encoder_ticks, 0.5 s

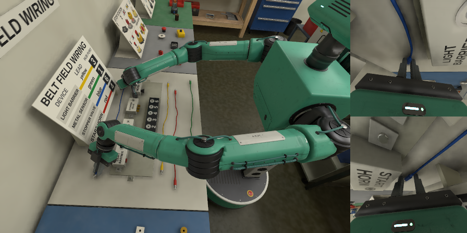R joints 76 16 -82 51 -142 83 -92, 849 -239 866, 40 -47 -79, 75 66 -1, 27. L joints 90 14 -119 44 -106 72 -81, 855 289 868, 30 50 -81, -86 51 -1, 10. Torso joints 604. Base. Camera 577 527 1591, -5 -61 -79, -100 -2 7
2912,2226,1118,2633,435,2990,1007,27,3074,2202,700,2547,837,2863,1122,10,604,0,0,2048

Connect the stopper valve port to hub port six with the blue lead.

2918,2230,1119,2644,439,3001,1006,0,3082,2206,700,2558,838,2869,1125,0,604,0,0,2048
